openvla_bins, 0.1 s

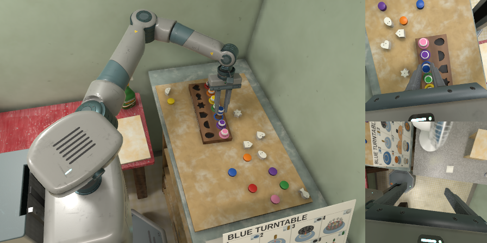R 183 446 369, -7 59 81, 24 79 -56, 128. L 168 -53 1211, -2 76 64, -98 11 -16, 29. Base. Camera 1888, 6 -59 -81

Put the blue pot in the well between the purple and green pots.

128 128 128 128 128 128 255 128 131 132 128 128 128 49 128 128 128
